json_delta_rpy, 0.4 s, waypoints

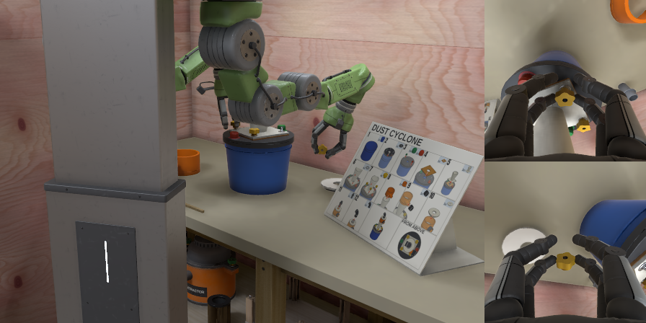R 607 -343 142, 6 40 -91, -17 91 39, 21, tips 19 -19 146, 18 18 146, -18 21 147, -18 -22 148. L 605 -37 214, 8 -12 -99, 91 40 3, 22, tips 18 19 147, 18 -19 147, -18 -20 146, -18 20 147. Base. Camera -1178 -579 594, 93 26 -27, 27 -96 0

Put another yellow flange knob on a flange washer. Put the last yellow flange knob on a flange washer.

{"right": {"position": {"x": 12.4, "y": 32.9, "z": 34.1}, "rotation": {"roll": 13.9, "pitch": 13.4, "yaw": -21.6}, "thumb": {"thumb_x": 0.0, "thumb_y": -0.2, "thumb_z": 0.0}, "index": {"index_x": 0.0, "index_y": 0.3, "index_z": 0.1}, "middle": {"middle_x": 0.0, "middle_y": -11.5, "middle_z": -4.0}, "ring": {"ring_x": 0.0, "ring_y": 12.7, "ring_z": -4.2}}, "left": {"position": {"x": 0.2, "y": 0.6, "z": -0.6}, "rotation": {"roll": 0.1, "pitch": -0.1, "yaw": 0.0}, "thumb": {"thumb_x": 0.0, "thumb_y": -0.4, "thumb_z": -0.4}, "index": {"index_x": 0.0, "index_y": 0.3, "index_z": 0.0}, "middle": {"middle_x": 0.0, "middle_y": 35.0, "middle_z": -17.9}, "ring": {"ring_x": 0.0, "ring_y": -35.8, "ring_z": -18.9}}, "base": {"forward": -0.1, "left": -0.1, "turn_left": 0.0}}
